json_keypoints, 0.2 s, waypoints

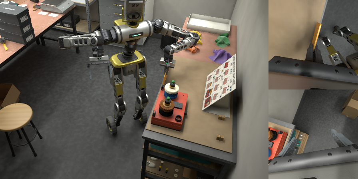R 441 -399 351, 55 -15 -82, -25 -97 0, 110. L 312 174 105, 1 0 -100, -70 -71 0, 4. Base. Camera 1479 -720 1232, -65 35 -67, 44 90 3
{"right": {"points": [374.9, -381.1, 449.4, 457.9, -335.8, 351.0, 424.8, -461.5, 351.1]}, "left": {"points": [311.4, 174.0, 225.2, 303.9, 165.7, 105.1, 320.4, 182.4, 105.3]}, "base": [0.0, 0.0, 0.000]}

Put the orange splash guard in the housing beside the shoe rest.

{"right": {"points": [375.6, -380.6, 449.2, 458.5, -335.4, 350.6, 425.2, -461.1, 350.8]}, "left": {"points": [311.2, 174.9, 233.2, 305.1, 167.0, 113.2, 319.2, 181.2, 113.2]}, "base": [0.0, 0.0, 0.001]}
